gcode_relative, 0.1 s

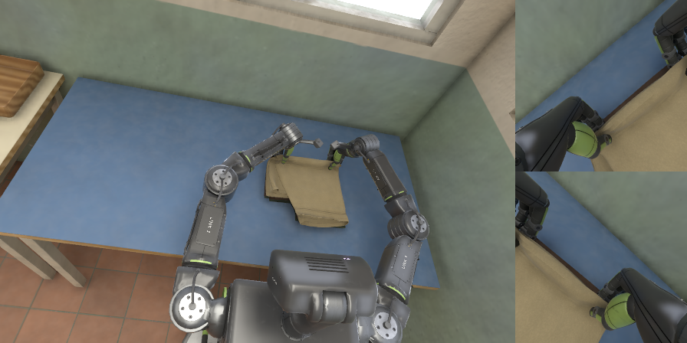R 658 -217 62, -18 4 -98, 97 19 -17, 5, tips 18 32 125, 21 53 126, 4 51 127, -13 48 122, -27 49 109. L 646 -24 63, -17 -4 -98, -98 6 16, 2, tips 18 -34 124, 21 -53 126, 4 -49 127, -12 -47 122, -28 -49 109. Base. Camera -97 201 983, 58 -11 -81, 7 -98 18

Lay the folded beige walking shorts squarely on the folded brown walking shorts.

T1 G91 G1 X2.0 Y0.3 Z-1.9 A0.0 B0.0 C0.0 S0.0
T2 G91 G1 X3.5 Y0.2 Z-3.1 A-0.1 B-0.5 C-0.1 S0.5
